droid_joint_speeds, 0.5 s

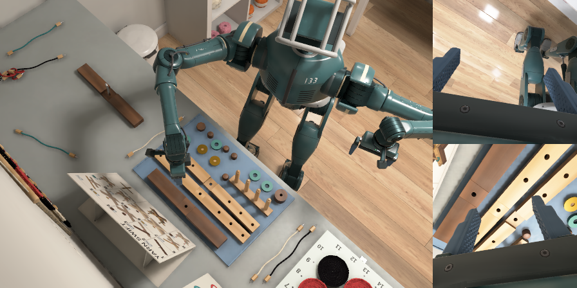R joints 111 35 -110 74 -72 87 -87, 556 -231 972, 1 0 -100, -84 -54 -1, 68. L joints 125 91 -90 135 -63 114 -130, 248 343 1030, -1 0 -100, 0 -100 0, 110. Torso joints 323. Base. Camera 1051 101 2370, -42 -17 -89, -42 91 3

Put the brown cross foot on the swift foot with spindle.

[-0.11, -0.12, -0.05, -0.21, 0.01, -0.07, 0.60, 0.38, 0.00, 0.00, 0.00, 0.00, 0.00, 0.00, 0.00, 0.00, 0.000, 0.000, 0.000, 0.000]
